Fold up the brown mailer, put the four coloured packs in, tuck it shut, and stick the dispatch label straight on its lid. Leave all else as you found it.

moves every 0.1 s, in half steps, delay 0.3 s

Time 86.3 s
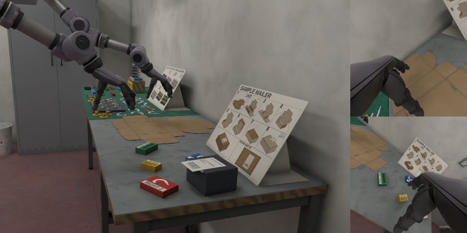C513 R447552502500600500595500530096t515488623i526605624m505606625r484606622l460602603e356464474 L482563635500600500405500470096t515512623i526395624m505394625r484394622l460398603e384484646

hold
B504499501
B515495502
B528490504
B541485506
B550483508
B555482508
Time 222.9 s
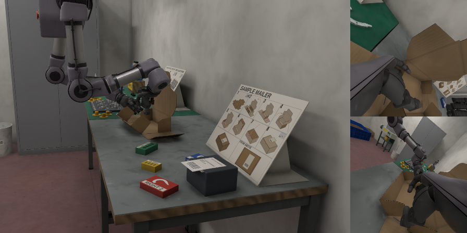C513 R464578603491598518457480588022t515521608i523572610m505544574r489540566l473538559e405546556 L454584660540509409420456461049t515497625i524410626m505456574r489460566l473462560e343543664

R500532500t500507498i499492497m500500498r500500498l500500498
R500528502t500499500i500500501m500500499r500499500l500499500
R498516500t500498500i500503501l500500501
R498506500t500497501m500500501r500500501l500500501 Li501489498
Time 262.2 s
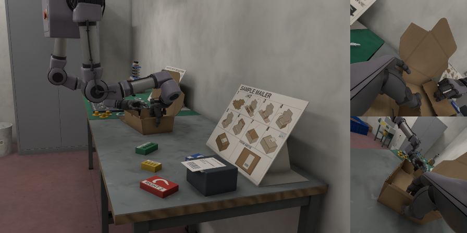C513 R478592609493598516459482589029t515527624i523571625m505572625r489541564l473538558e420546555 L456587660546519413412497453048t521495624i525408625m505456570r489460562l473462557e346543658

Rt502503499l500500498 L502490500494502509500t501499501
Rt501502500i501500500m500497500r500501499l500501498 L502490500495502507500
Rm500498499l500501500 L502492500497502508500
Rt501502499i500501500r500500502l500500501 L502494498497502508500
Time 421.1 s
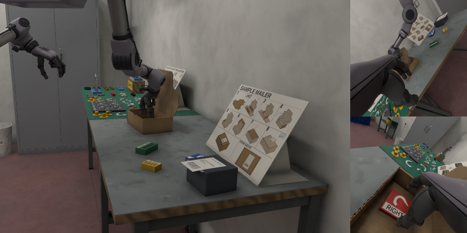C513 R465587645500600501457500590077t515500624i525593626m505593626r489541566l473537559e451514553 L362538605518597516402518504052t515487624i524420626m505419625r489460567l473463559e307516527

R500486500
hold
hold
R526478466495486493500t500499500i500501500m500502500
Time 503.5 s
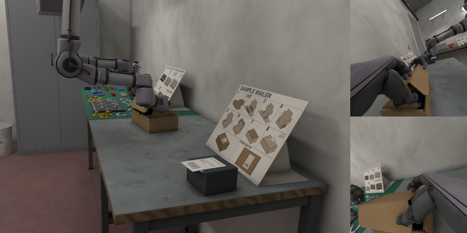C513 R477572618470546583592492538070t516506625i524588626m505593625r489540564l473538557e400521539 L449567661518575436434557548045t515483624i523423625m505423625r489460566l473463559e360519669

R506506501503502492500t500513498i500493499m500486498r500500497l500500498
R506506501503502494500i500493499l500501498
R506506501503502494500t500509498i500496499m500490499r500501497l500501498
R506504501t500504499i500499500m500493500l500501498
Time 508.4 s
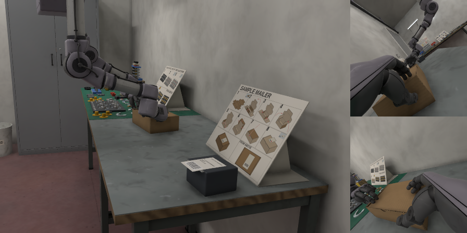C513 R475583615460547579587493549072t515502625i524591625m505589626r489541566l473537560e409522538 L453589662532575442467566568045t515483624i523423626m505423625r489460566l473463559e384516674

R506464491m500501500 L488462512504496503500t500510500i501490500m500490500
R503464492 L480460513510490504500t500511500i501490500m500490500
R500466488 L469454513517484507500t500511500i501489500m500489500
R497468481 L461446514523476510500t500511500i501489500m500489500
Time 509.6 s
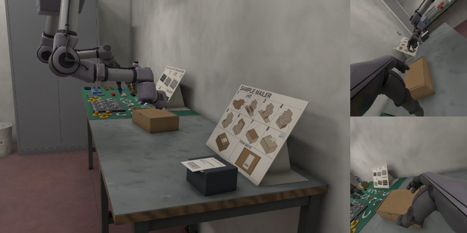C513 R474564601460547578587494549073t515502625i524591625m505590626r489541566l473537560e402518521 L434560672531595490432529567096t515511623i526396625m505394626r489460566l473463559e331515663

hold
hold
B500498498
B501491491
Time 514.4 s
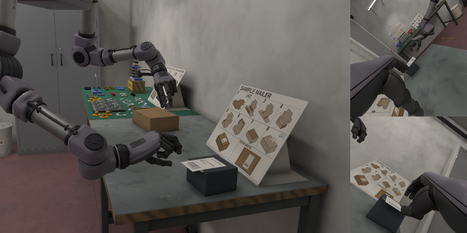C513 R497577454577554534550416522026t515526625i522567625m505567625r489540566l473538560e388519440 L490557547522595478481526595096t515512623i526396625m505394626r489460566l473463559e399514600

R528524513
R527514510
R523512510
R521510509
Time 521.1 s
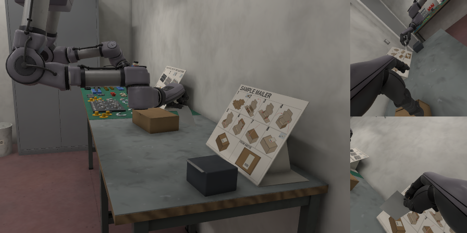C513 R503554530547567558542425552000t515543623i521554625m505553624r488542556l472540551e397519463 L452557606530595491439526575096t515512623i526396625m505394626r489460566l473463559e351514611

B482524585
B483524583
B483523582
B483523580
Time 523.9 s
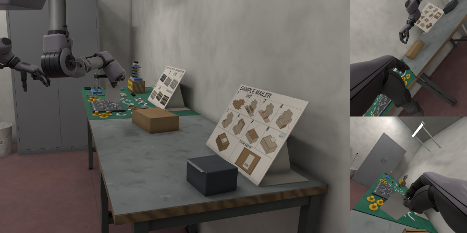C513 R426551636491579561499439579000t515543623i521554625m505554624r488542556l472540551e400519515 L325557644525595518404526496096t515512623i526396625m505394626r489460566l473463559e259514563

R582498491485552495500
R582500493491552492500
R578500496496554489500
R573502502498552486500
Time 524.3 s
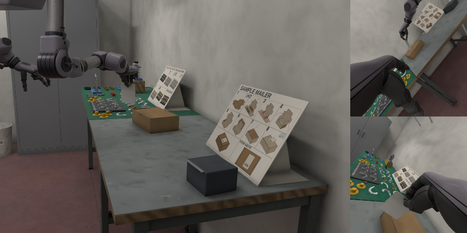C513 R445550633510588547529453583000t515543623i521553625m505554625r488542556l472540551e396520518 L325557644525595518404526496096t515512623i526396625m505394626r489460566l473463559e259514562

R571504510503552484500
R568508517509550481500
R559512524516546478500
R537522534520542475500
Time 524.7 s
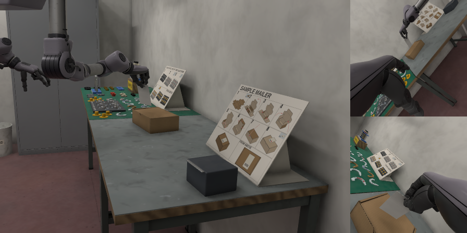C513 R462550632532588536555452569000t515543623i521553625m505554625r488542556l472540551e396521525 L325557644525595518404526496096t515512623i526396625m505394626r489460566l473463559e259514562

R515530545526536476500
R500522536521520483500
R497508516509506491500
hold
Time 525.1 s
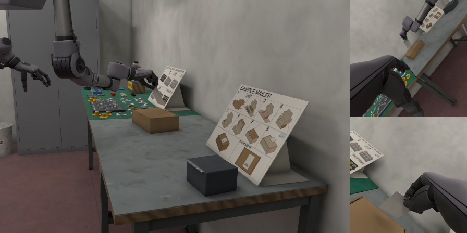C513 R474554638557576531565436541000t515543623i521553625m505554625r488542556l472540551e402522536 L325557644525595518404526496096t515512623i526396625m505394626r489460566l473463559e259514562

hold
hold
hold
R502500498
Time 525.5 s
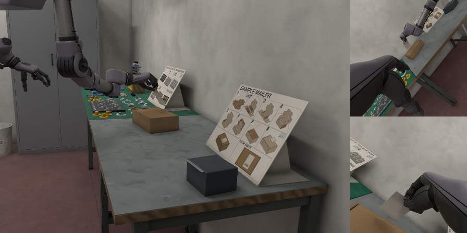C513 R474556641563571532563429532000t515543623i521553625m505554625r488542556l472540551e403522543 L325557644525595518404526496096t515512623i526396625m505394626r489460566l473463559e259514562

hold
R502500500
hold
hold
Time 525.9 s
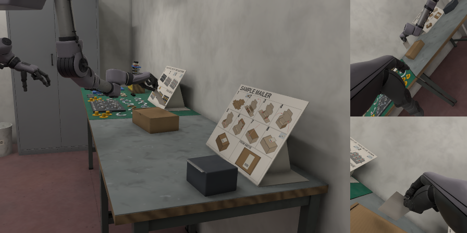C513 R474556641563571533563429533000t515543623i521553625m505554625r488542556l472540551e403522542 L325557644525595518404526496096t515512623i526396625m505394626r489460566l473463559e259514562

R503516496496504497500
R505534493492508497500
R505540497
R500536498
R491532494
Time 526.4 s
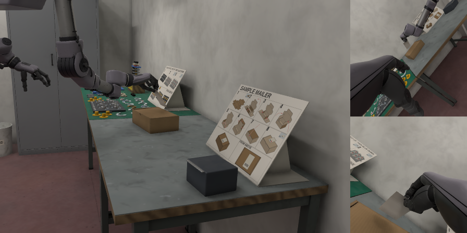C513 R475558641564571530563429533000t515543623i521553625m505554625r488542556l472540551e404522543 L325557644525595518404526496096t515512623i526396625m505394626r489460566l473463559e259514562

R480530489
R478530488i500493497
R480530489
R481530491
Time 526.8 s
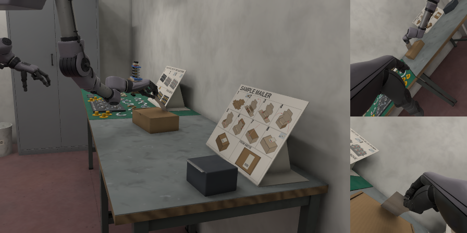C513 R474565640565571528563429533000t515542623i521553625m505554625r488542556l472540551e404522545 L325557644525595518404526496096t515512623i526396625m505394626r489460566l473463559e259514562

R483532493
R489530494
R492530497m500496498
R492530497
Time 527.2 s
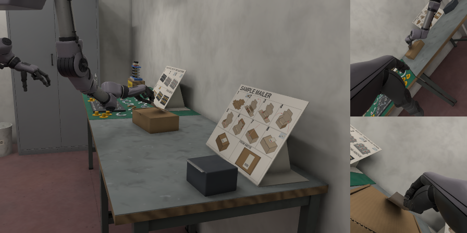C513 R469572637565571528563429533000t515542623i521553624m505554625r488542556l472540551e403522545 L325557644525595518404526496096t515512623i526396625m505394626r489460566l473463559e259514562

R494528497
R496516497
hold
hold
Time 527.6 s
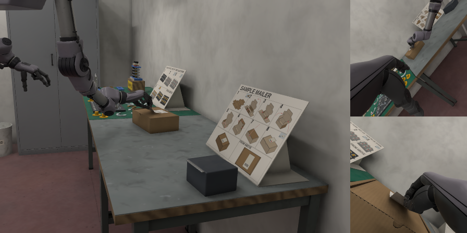C513 R467579636565571528563429533000t515542623i521553624m505554625r488542556l472540551e403522547 L325557644525595518404526496096t515512623i526396625m505394626r489460566l473463559e259514562

hold
R502498502t501508497i500496498m500497499
R506496503t500503499i500498499m500499499
R508492503t500499500i500501500m500501500
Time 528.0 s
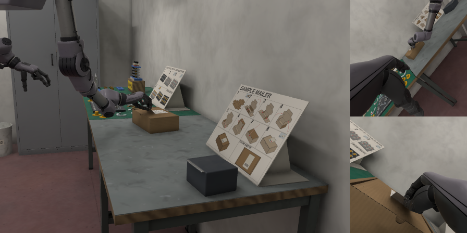C513 R467580636565571528563429533000t515542623i521553624m505554625r488542556l472540551e403521548 L325557644525595518404526496096t515512623i526396625m505394626r489460566l473463559e259514562

R508492503
R508494503495500507500t500499500i500501500m500501500
R511494506489502518500t500499500i500501500m500501500
R513496506482502534500t500496500i500503500m500503500
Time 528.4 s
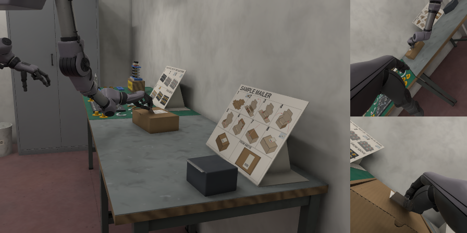C513 R468579637565571528563429533000t515541623i521554624m505555625r488542556l472540551e404521548 L325557644525595518404526496096t515512623i526396625m505394626r489460566l473463559e259514562

R515498507479500545500t500491500i501507500m500507500r500499503l500499502
R517500507476500549500t500485501i501511501m500510501r500499505l501498505
R515504508474500550500t500480501i501513501m500511501r500499505l501497506
R513510508471500552500t500479501m500508500r500499506l500498505
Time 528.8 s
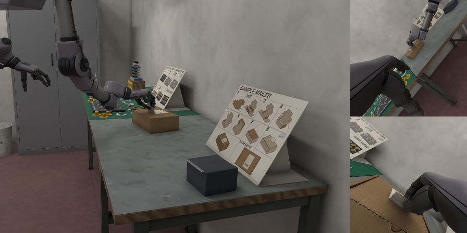C513 R470579637551584520575446538002t515539623i521556624m505557625r488542556l472540551e403522547 L325557644525595518404526496096t515512623i526396625m505394626r489460566l473463559e259514562

R511516506469500556500t500483501r500499505l500500504
R511512506475500557500t500491500
R507510505483500554500t500497500
R502506500490500537500t500501500r500500501
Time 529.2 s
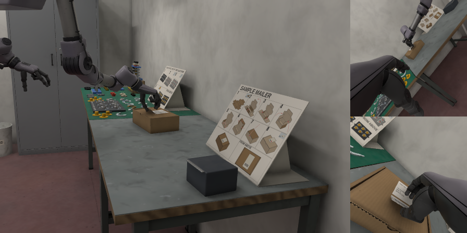C513 R472581638515599502588486545036t515519624i523570625m505569625r489541563l473537557e405520554 L325557644525595518404526496096t515512623i526396625m505394626r489460566l473463559e259514562

R500502500495500517500t500503500
Rt500513499i500495499m500495499r500500499
Rt502528494i499487497m500488496r500500497l500500498
Rt504540487i499482494m500483493
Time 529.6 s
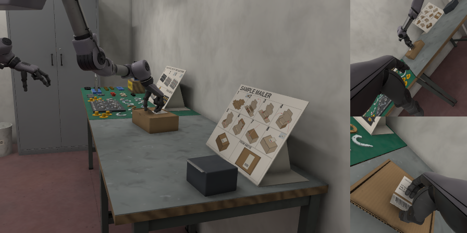C513 R473582639483598491587519546040t515515624i523570625m505570625r489540566l473538559e415516564 L325557644525595518404526496096t515512623i526396625m505394626r489460566l473463559e259514562

Rt503525492i499489497m500490496r500500497l500500498
Rt499486505i501512503m500511504r500500503l500499502
R493510495t498473508i502518504m500516505
R493508495t498466506i502521503m500518504l500500502
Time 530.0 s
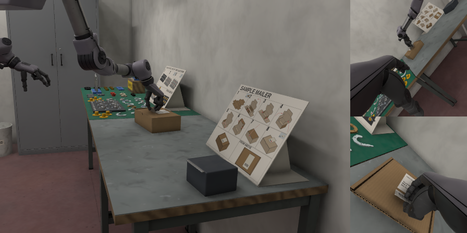C513 R473581639482598491587520546003t516541618i522558622m505560621r489540563l473538557e416516564 L325557644525595518404526496096t515512623i526396625m505394626r489460566l473463559e259514562

R496500497t499471500i501512500m500511500
R492502497t500473498i501515500m500513500
R490502496t500478497i501515500m500512500
R492502497i501515500m500511500
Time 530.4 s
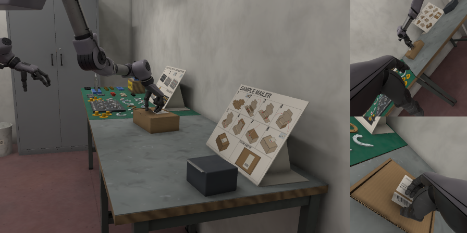C513 R472582639482598491587520546041t515517625i523573625m505575626r489540566l473537559e416516564 L325557644525595518404526496096t515512623i526396625m505394626r489460566l473463559e259514562

R495504495t500499500i501507500m500503500
R495504495t501524502i500493500m500491499r500500498l500500498
R493504495t502540499i499484498m500482497r500500497
R493504495t502543494i498479497m500480496r500500497l500500497
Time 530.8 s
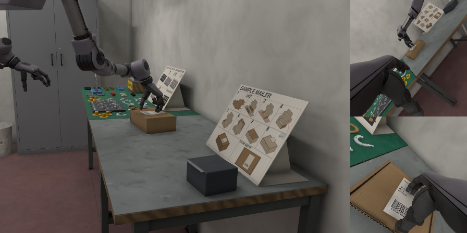C513 R471581638483598491587520546076t515494623i524583625m505585625r489540566l473538560e415517563 L325557644525595518404526496096t515512623i526396625m505394626r489460566l473463559e259514562

R488492496t499494500i501507501m500508502r500500502l500500502
R481478493l500500502
R469478489
R460490483
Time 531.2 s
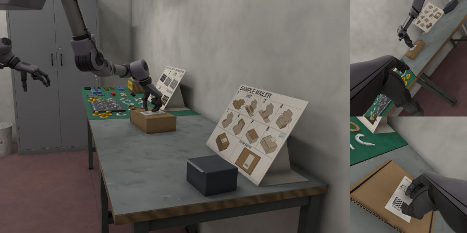C513 R470582637482598491587520545017t517535621i522567623m505567622r489540563l473538557e414517562 L325557644525595518404526496096t515512623i526396625m505394626r489460566l473463559e259514562

R464506486500500502500
R479522493
R492522497
R498512500
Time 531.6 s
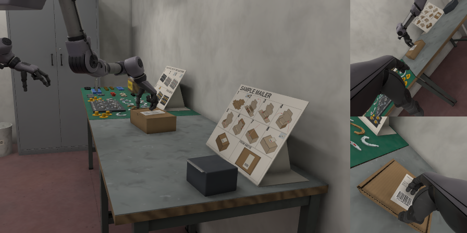C513 R462578634482598491587520545057t515511625i524583626m505583626r489540566l473538559e409519558 L325557644525595518404526496096t515512623i526396625m505394626r489460566l473463559e259514563

R506498503
R515488508i500501500
R534482518
R554486527
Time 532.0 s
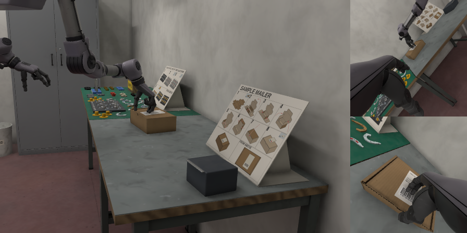C513 R461581634482598491587521545057t515511625i524582626m505583625r489540566l473538559e407520557 L325557644525595518404526496096t515512623i526396625m505394626r489460566l473463559e259514563

R562496530
R562500530
R545506521
R524516512
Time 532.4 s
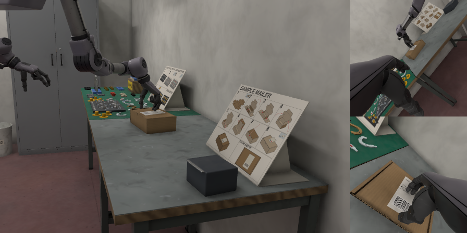C513 R469579638481598490587521545058t515510625i524583626m505583626r489540566l473538559e413518561 L325557644525595518404526496096t515512623i526396625m505394626r489460566l473463559e259514562

R508518503
R500510500
hold
Ri500503500
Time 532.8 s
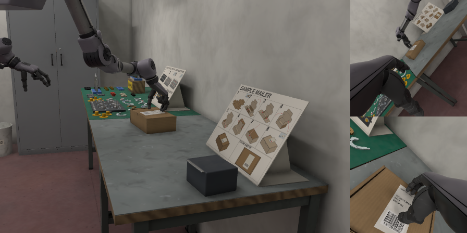C513 R478581643481598490587521545057t515510625i524582626m505583625r489540566l473538559e420513569 L325557644525595518404526496096t515512623i526396625m505394626r489460566l473463559e259514562

hold
Ri500504500m500502500
Ri500505500
R494490497t500497500i501508500m500506500
R492464497500500498500t500494500i501513500m500510500
R490440496504500490500t500491500i501510500m500510500
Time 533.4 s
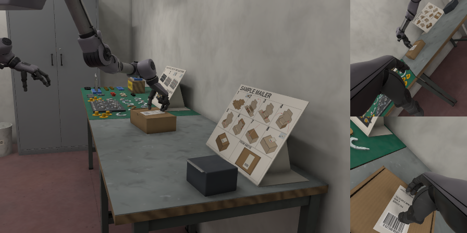C513 R478581643482598491587520546056t515510625i524581625m505582625r489540566l473538559e420513569 L325557644525595518404526496096t515512623i526396625m505394626r489460566l473463559e259514562

R483430493509500479500t500490500i501507500m500508500
R478424488515500470500
R474426486517500468500i500501500
R481444491514500476500
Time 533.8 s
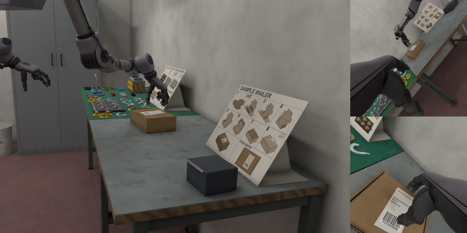C513 R477572642487599493588514546075t515503625i525594625m505593625r489540566l473538559e419515566 L325557644525595518404526496096t515512623i526396625m505394626r489460566l473463559e259514563

R491470494506500487500
hold
hold
hold
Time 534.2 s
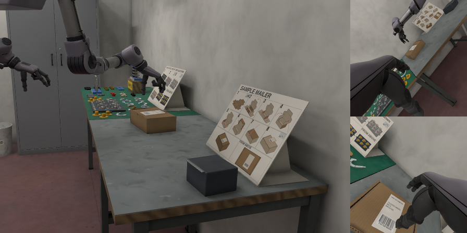C513 R473559640507600504588492546083t514498625i525596625m505596625r489540566l473538559e408520556 L325557644525595518404526496096t515512623i526396625m505394626r489460566l473463559e259514563

hold
hold
hold
hold
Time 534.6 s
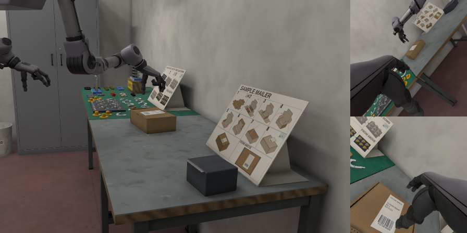C513 R473558640508600504588491546083t514498625i525596625m505596625r489540566l473538559e408520556 L325557644525595518404526496096t515512623i526396625m505394626r489460566l473463559e259514563

hold
hold
hold
hold
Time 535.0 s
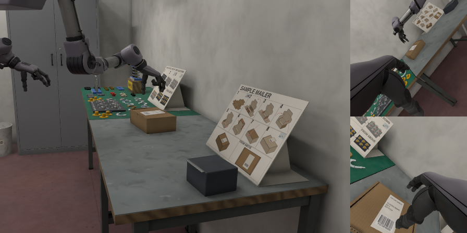C513 R473558640508600504588491546083t514498625i525596625m505596625r489540566l473538559e408520556 L325557644525595518404526496096t515512623i526396625m505394626r489460566l473463559e259514562

done
